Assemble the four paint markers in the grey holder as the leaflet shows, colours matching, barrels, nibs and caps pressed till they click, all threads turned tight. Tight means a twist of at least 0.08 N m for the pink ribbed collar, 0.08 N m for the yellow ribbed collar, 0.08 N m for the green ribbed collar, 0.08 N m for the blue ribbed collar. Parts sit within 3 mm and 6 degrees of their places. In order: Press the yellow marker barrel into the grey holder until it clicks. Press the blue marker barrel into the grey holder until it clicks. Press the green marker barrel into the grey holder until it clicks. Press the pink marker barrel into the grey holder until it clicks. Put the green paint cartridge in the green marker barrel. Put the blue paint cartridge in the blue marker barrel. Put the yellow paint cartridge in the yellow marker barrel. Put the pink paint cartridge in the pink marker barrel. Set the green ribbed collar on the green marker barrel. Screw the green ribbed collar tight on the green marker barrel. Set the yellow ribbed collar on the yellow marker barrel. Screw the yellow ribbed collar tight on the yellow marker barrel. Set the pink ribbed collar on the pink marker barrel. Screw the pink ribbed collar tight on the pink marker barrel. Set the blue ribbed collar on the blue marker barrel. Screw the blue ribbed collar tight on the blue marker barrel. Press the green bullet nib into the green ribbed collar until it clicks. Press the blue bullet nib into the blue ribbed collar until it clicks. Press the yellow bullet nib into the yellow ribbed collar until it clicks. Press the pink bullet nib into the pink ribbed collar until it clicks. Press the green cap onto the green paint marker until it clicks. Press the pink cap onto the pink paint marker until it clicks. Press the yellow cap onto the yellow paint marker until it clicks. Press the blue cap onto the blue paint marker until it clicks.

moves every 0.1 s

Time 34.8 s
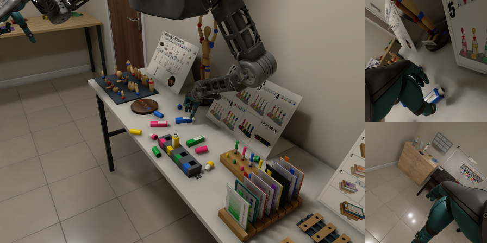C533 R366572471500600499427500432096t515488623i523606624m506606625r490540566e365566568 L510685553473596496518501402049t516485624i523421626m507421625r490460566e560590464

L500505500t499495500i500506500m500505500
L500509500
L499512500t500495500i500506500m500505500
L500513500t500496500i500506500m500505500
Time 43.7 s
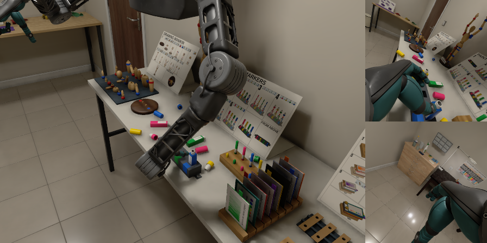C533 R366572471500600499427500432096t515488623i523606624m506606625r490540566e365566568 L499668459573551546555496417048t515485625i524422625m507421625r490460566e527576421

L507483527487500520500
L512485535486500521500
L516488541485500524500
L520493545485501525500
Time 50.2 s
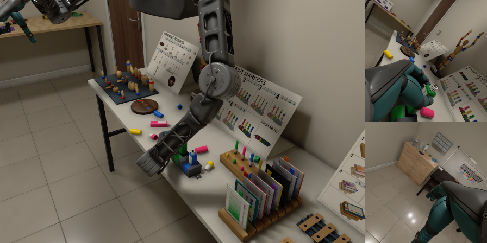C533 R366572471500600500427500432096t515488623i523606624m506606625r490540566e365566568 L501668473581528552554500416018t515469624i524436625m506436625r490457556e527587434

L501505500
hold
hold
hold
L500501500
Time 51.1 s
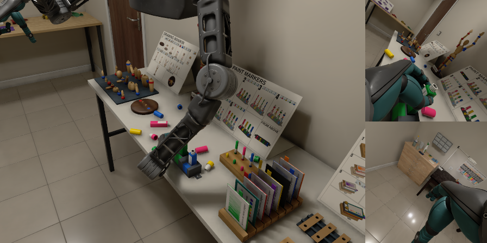C533 R366572471500600499427500432096t515488623i523606624m506606625r490540566e365566568 L501670473580527553555502416018t515469624i524436625m506436625r490457556e526589435

L500504500
L500504500
L500504500t502474490i498515495m500513494
hold
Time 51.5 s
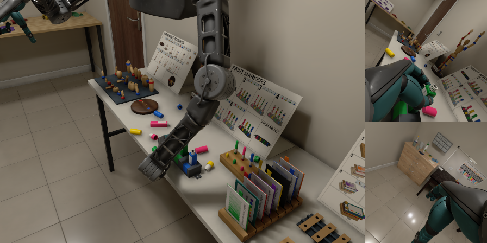C533 R366572471500600499427500432096t515488623i523606624m506606625r490540566e365566568 L501671473580527553555501416018t515469624i524436625m506436625r490457556e524589436

hold
hold
L500504500
L500507500
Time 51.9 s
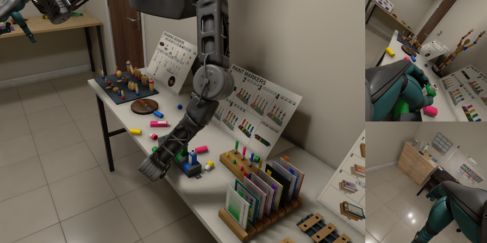C533 R366572471500600499427500432096t515488623i523606624m506606625r490540566e365566568 L501672473580527553555501416018t515469624i524436625m506436625r490457556e524590437

L500509501
L500509500
L500508499501501501500
L501507499
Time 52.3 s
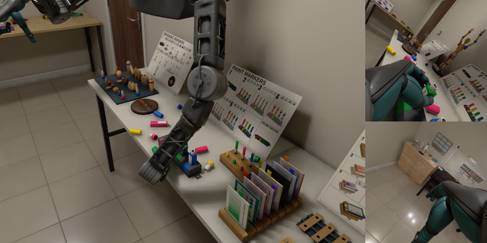C533 R366572471500600499427500432096t515488623i523606624m506606625r490540566e365566568 L501676473581527553554503416018t516469624i524436625m507436625r490457556e519592440

L502506499501500501500
L502506499501500502500
L502507500500500501500
L501508500
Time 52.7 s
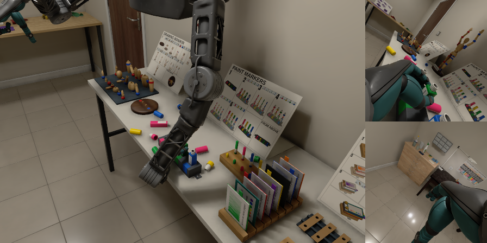C533 R366572471500600500427500432096t515488623i523606624m506606625r490540566e365566568 L501678473580527553554505416018t517469624i524436625m507436625r490457556e517593441

L500507501498500499500
L500506501
L500506501498500499500t499474490m499512495
L500506500
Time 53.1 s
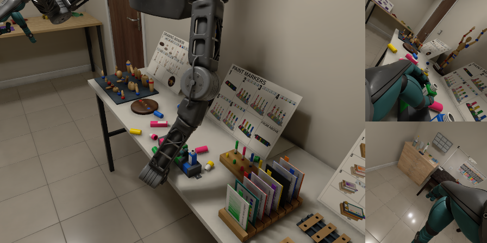C533 R366572471500600499427500432096t515488623i523606624m506606625r490540566e365566568 L501680473581527553554502416018t517469624i524436625m507436625r490457556e514594443

L500505500
L501505500
hold
Lt500473490i497514496
hold
L501504500
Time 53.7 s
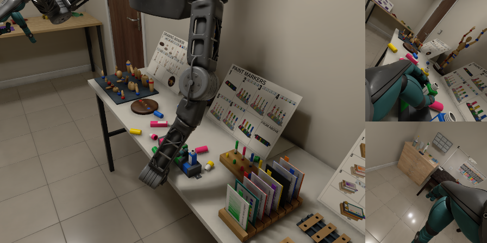C533 R366572471500600499427500432096t515488623i523606624m506606625r490540566e365566568 L501680473581527553554503416018t519469624i524436626m507436625r490457556e513594444

hold
hold
L500502500t499480493i499512496m499510496
L499501500500500500500t499493498i500504499m500503499
Lt500501500i500499500m500499500
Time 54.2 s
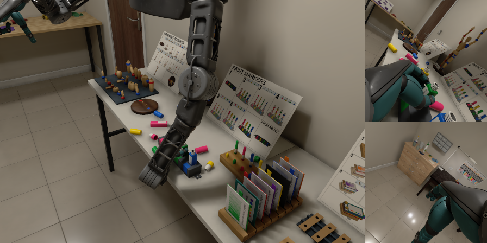C533 R366572471500600499427500432096t515488623i523606624m506606625r490540566e365566568 L501680473581526553554503416019t519470625i525435626m507435625r490457556e513594444

L499500499t500503500i499497500m500497500
L494498496t499504500i499495500m500495500
L489496493t497516499i500485499m500484499r500502504
L484493491499500501500t497514500i500488500m500488500r500503506
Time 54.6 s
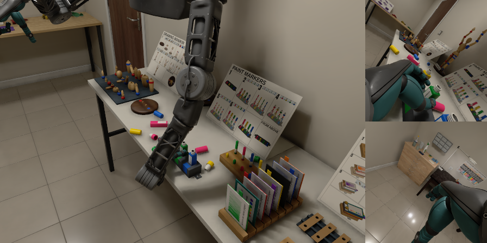C533 R366572471500600499427500432096t515488623i523606624m506606625r490540566e365566568 L498679471580527553554503416040t518480624i524424626m507424625r490458558e511594444

L483490490498501502500t497509500i500493500m499493500r500502507
L484485494497502505500r500501506e512489480
L483479501495504508500
L484477511493505512500
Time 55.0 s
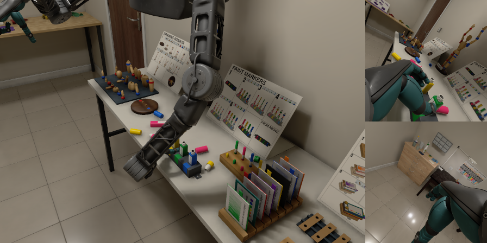C533 R366572471500600499427500432096t515488623i523606624m506606625r490540566e365566568 L490672470580538547550502413049t516485625i524421626m506421625r490460565e516590436

L484478521491506516500t499500500
L486479531490507519500
L488481541489508522500
L490484550489509525500
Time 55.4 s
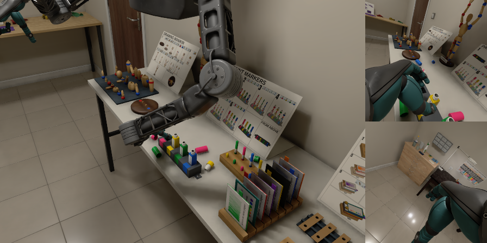C533 R366572471500600499427500432096t515488623i523606624m506606625r490540566e365566568 L484664484568568529539501408049t515485625i524421626m506421625r490460566e528584429

L492488554490509526500
L494493554491509527500
L496497555492509527500e506505507
L498501555493509527500e504508512
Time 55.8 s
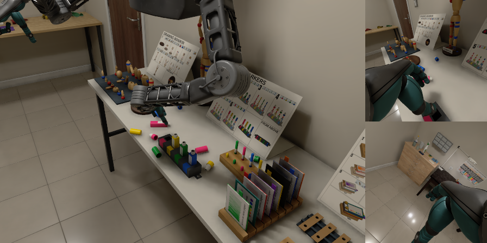C533 R366572471500600500427500432096t515488623i523606624m506606625r490540566e365566568 L481663508538592511524501403049t515485625i524421626m506421625r490460566e533584431

L499506554493509527500
L500511554494509527500
L500516551496509527500
L501521546497509526500
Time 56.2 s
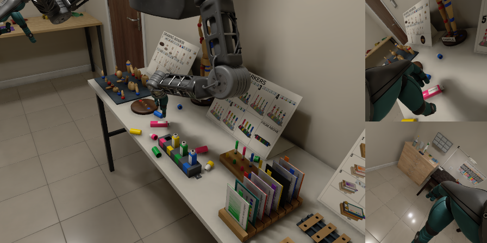C533 R366572471500600500427500432096t515488623i523606624m506606625r490540566e365566568 L479669530499600501511502401049t515485625i524421626m506421625r490460566e535590441

L502527538497508523500
L502531528498506518500
L502531517499505513500
L501527508499503509500
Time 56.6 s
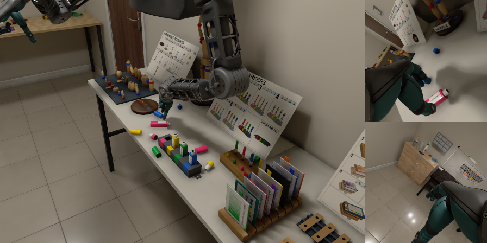C533 R366572471500600500427500432096t515488623i523606624m506606625r490540566e365566568 L479681541475597500502500400049t515485625i524421626m506421625r490460566e537595451

L501521502500502505500
L501514500500501502500
hold
hold
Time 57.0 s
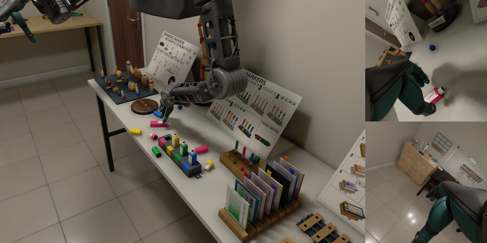C533 R366572471500600499427500432096t515488623i523606624m506606625r490540566e365566568 L479686542471596500500500400049t515485625i524421626m506421625r490460566e536596453

hold
hold
L500505500t500495500i500506500m500505500
L500509500
L500512500t500495500i500507500m500505500
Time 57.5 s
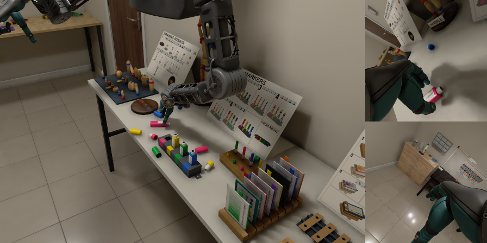C533 R366572471500600499427500432096t515488623i523606624m506606625r490540566e365566568 L479688542471596500500500400042t515482625i524426626m506425625r490460566e535597454

L500513500t500495500i500507500m500505500
L500512500500499500500t500496500i500507500m500505500
L500509500t500495500i500507499m500505500
L501505500t500495499i500507499m500505500
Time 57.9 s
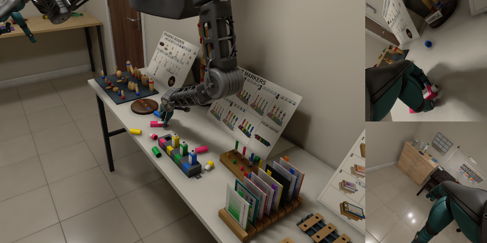C533 R366572471500600500427500432096t515488623i523606624m506606625r490540566e365566568 L479693542471596500501500400029t515477625i524434626m506431625r490460566e533598456

Lt500495500i500506500m500505500
Lt500496500m500505500
Lt500501500i500499500m500505500
Lm500505500
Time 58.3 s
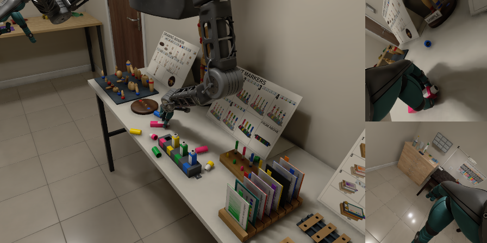C533 R366572471500600499427500432096t515488623i523606624m506606625r490540566e365566568 L479693542471596500501500400022t515474625i524438626m506437625r490460566e533598456

Lt500497500i500503500m501500500
Lt501486497i499508498m500503498r500500499
Lt502476493i498512496m500507496r500500497
L500494500t503471490i497515495m499512495
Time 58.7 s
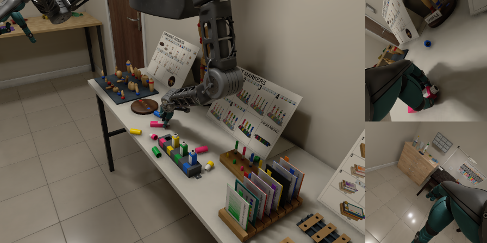C533 R366572471500600499427500432096t515488623i523606624m506606625r490540566e365566568 L479693541472596500501500400019t515473624i524439626m506438625r490460564e533598456

L500487500500500499500m499512495r500500497
L500481498500499496500i498515495r500500497
L499476496500497492500
L498474490501495486500r500499497
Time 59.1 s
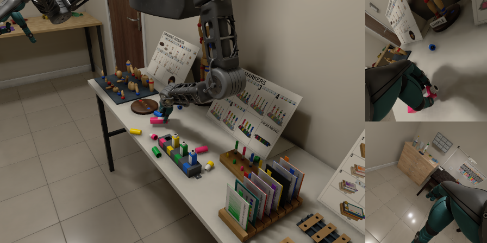C533 R366572471500600499427500432096t515488623i523606624m506606625r490540566e365566568 L479685541478597499503500400018t515472624i524439626m506438625r490460561e535596453

L498473484502493480500
L498473477503491475500i497515494r500499497
L499473472504490471500
L499475468506489468500
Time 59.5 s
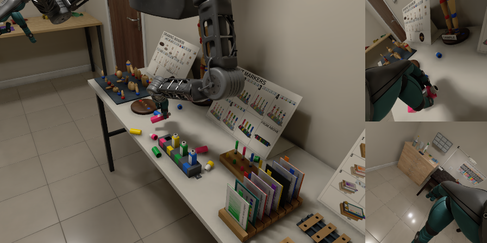C533 R366572471500600499427500432096t515488623i523606624m506606625r490540566e365566568 L480674531514599503516501401018t514472624i524440626m506438625r490459557e531593445

L499478465507489468500t504473490r500499499
L500482464509489468500
L501485464510488467500
L500489464512488468500
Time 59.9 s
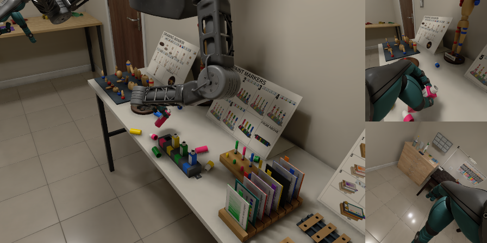C533 R366572471500600499427500432096t515488623i523606624m506606625r490540566e365566568 L482664517556580520533500406018t515472624i524439626m506438625r490458556e527590438

L501493464513488469500
L502499468513489472500
L501505474513491475500
L501511482511493480500
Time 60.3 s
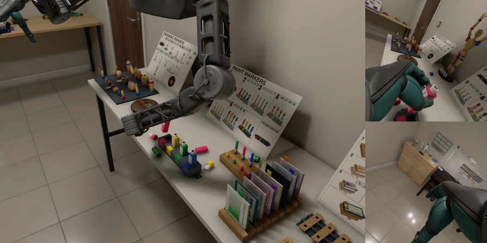C533 R366572471500600499427500432096t515488623i523606624m506606625r490540566e365566568 L483662503578544544548501412018t515472624i524439626m506438625r490458556e523591438

L501514488508494485500
L501514494505497491500
L501513498502499497500
hold
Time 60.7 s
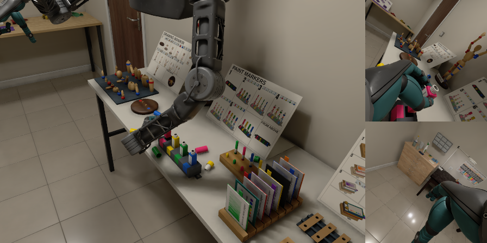C533 R366572471500600500427500432096t515488623i523606624m506606625r490540566e365566568 L483667500581528551553500415018t515472624i524439626m506438625r490458556e518594444

L501502500
hold
hold
L500502501498500499500
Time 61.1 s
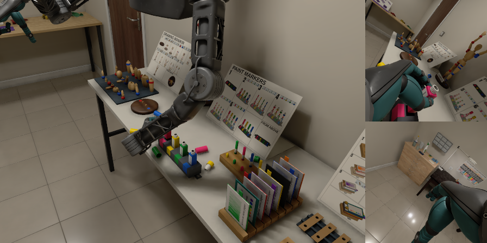C533 R366572471500600499427500432096t515488623i523606624m506606625r490540566e365566568 L484668500581528551553500415018t515472624i524439626m506438625r490458556e517594444

L500503501497499498500t505473490r500499499
L499503501497498497500
L500503501498499497500
L500503501
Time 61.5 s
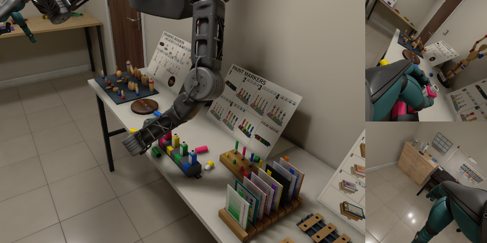C533 R366572471500600499427500432096t515488623i523606624m506606625r490540566e365566568 L484669501581527551555495416018t515472624i525439626m506438625r490457555e517594444

L500504500499500500500
L500505500
L500504500
hold
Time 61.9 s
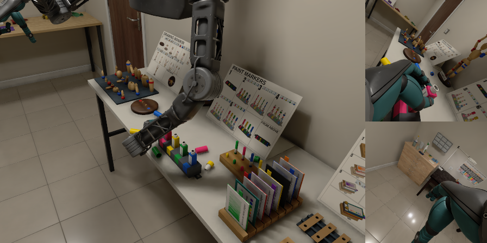C533 R366572471500600500427500432096t515488623i523606624m506606625r490540566e365566568 L484671501581527551555494416018t515472624i525439626m506438625r490457555e516595445

L500501500
hold
hold
L500503500500499500500
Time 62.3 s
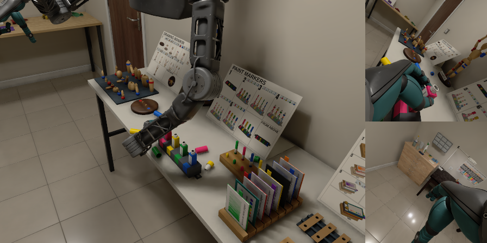C533 R366572471500600499427500432096t515488623i523606624m506606625r490540566e365566568 L484672501581528551555494417018t515472624i525439626m506438625r490457555e516595445

L500507500501499501500
L500509500
L500509500
L501508498500500501500i496516494
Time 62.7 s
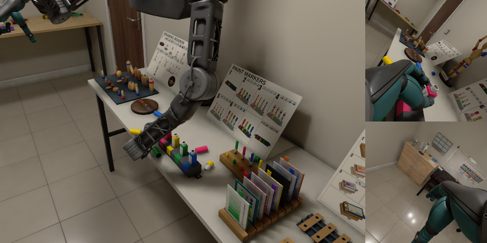C533 R366572471500600500427500432096t515488623i523606624m506606625r490540566e365566568 L483675501581528552555496417018t516471624i525439626m506438625r490457555e514596448

L502507497501500501500
L502506498501500502500
L503507498
L503508498
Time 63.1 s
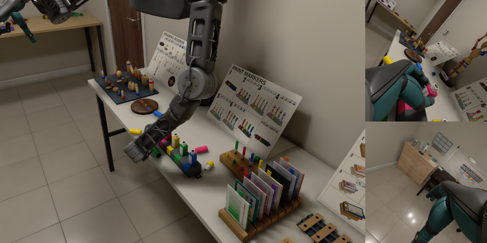C533 R366572471500600499427500432096t515488623i523606624m506606625r490540566e365566568 L484677501580528553556499417018t518471624i523438626m506438625r490457555e512596449

L502508498t501474491
L501507499498500499500
L500507500
L501507500498501499500
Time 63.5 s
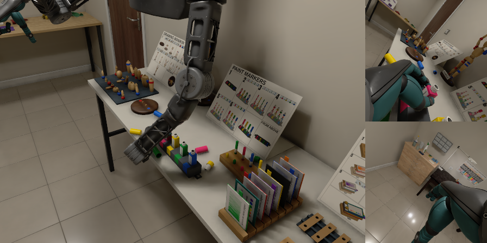C533 R366572471500600500427500432096t515488623i523606624m506606625r490540566e365566568 L483679501580528553556497417018t517471624i523438626m506438625r490457555e510597451

L501507499
L501506499
Lt499474491
L502505499
hold
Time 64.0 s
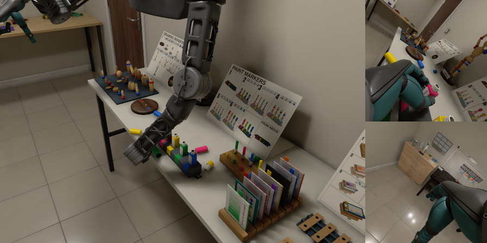C533 R366572471500600499427500432096t515488623i523606624m506606625r490540566e365566568 L483680501581528552555497417018t519472624i523438626m506438625r490457555e508597452

L502504499t499473490i498515494
hold
Lt499479493i499512496m499509496
L501502499t499493498i499504499m500503499
L500501500500500500500t500501500i499499500m500499500
Lt500503500i499497500m500497500
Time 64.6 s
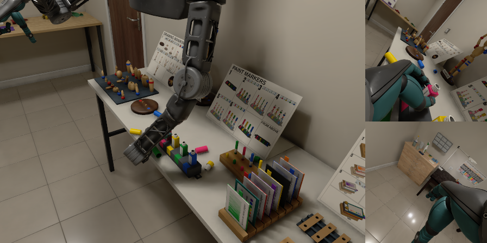C533 R366572471500600499427500432096t515488623i523606624m506606625r490540566e365566568 L483680501581528552555497417020t519473624i523437626m507437625r490457555e509597452

L499500500t500505500i499495500m500495500
L495498497t497510500i500486499m500489500r500502504
L489497493t497508500i500490500m500491500r500501505
L483494489499499501500t497503500i501494500r500500506
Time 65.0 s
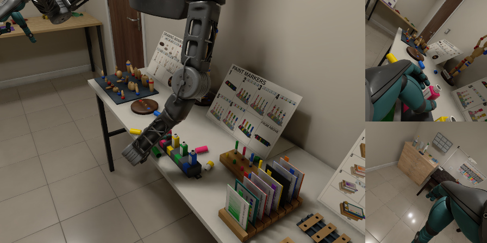C533 R366572471500600499427500432096t515488623i523606624m506606625r490540566e365566568 L481680499581528552555497417040t517481624i523426625m506427625r490458559e507597452

L479492485498497503500r500501506
L479489479495494506500t499499500
L480485476492490510500t499499500r500502504e528489469
L482481471488485514500e545483462
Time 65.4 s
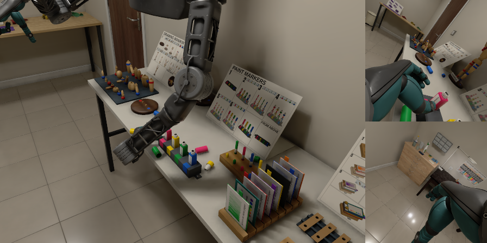C533 R366572471500600499427500432096t515488623i523606624m506606625r490540566e365566568 L472675491573539557563496422041t516481624i524425626m506426625r490460565e512594444

L484478468485482517500r500500501
L488476467481480517500
L490476469479478516500
L492476470477478515500
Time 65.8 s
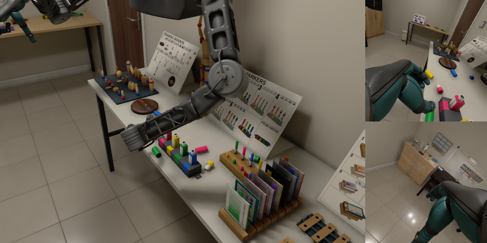C533 R366572471500600499427500431096t515488623i523606624m506606625r490540566e365566568 L464666477541570558583496445040t515481624i524425626m506426625r490460566e536583430

L494477471476479514500
L496481476478481511500
L498484481481483508500
L498486485483485507500
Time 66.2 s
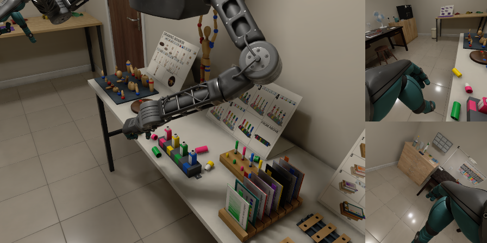C533 R366572471500600499427500431096t515488623i523606624m506606625r490540566e365566568 L461658466513591539596498472040t515481624i524425626m506426625r490460566e553569425

L497487487483486505500e523492509
L498489489484487503500e525504523
L499491489484487502500e524510530
L499492489484488502500e520512531
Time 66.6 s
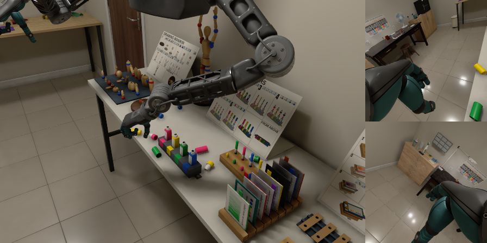C533 R366572471500600499427500432096t515488623i523606624m506606625r490540566e365566568 L459653460501599517600500492040t515481624i524425626m506426625r490460566e563568432

L499494491486489501500e514513528
L500497494489491500500
L500500497493495499500
L500500499497498499500
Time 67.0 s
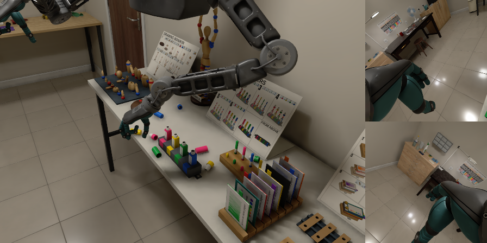C533 R366572471500600499427500432096t515488623i523606624m506606625r490540566e365566568 L459651457499600501600501505040t515481624i524425626m506426625r490460566e568573441

hold
hold
hold
L500501500 B501501498
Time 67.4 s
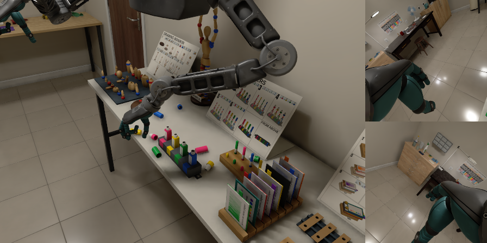C533 R366572471500600500427500432096t515488623i523606624m506606625r490540566e365566568 L459651456499600500600501505040t515481624i524425626m506426625r490460566e568573442

B501504490
B501509479
B503514467
B503518456
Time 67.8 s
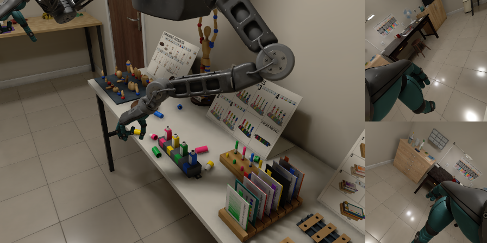C533 R364572476500600499422500437096t515488623i523606624m506606625r490540566e369566571 L455651454499600500600501498040t515481624i524425626m506426625r490460566e564573434

B502523446
L502500501500500500500 B503527438
B502530431
B499532427
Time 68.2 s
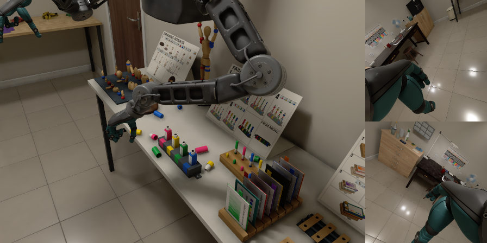C533 R362572491500600499411499454096t515488623i523606624m506606625r490540566e385566583 L448651451499600500598501478040t515481624i524425626m506426625r490460566e551573411

B498533424
B497533424
B494533425
B492531428
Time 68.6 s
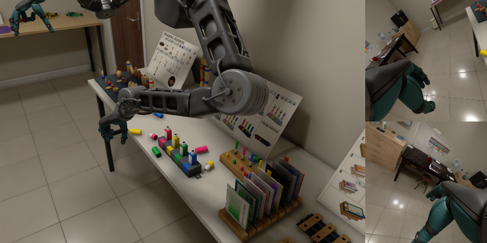C533 R368572509500600499403500475096t515488623i523606624m506606625r490540566e410566593 L442651451500600500590501456040t515481624i524425626m506426625r490460566e532573388

B492528433
B492524440
B492520449
B492515458
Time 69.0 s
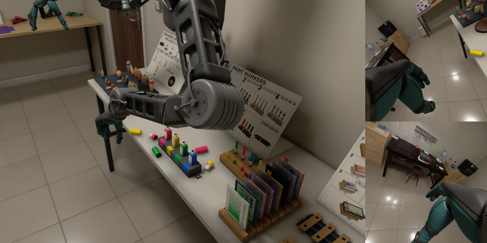C533 R376572523500600499400500493096t515488623i523606624m506606625r490540566e433566598 L439651453500600500581501441040t515481624i524425626m506426625r490460566e516573374

B494511469
B497507481
B498503492
hold
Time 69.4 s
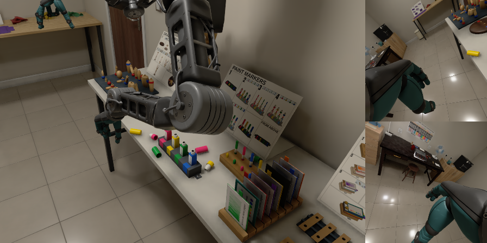C533 R379572527500600500400500498096t515488623i523606624m506606625r490540566e442566600 L438651454500600501578501437040t515481624i524425626m506426625r490460566e510573370

hold
hold
hold
hold
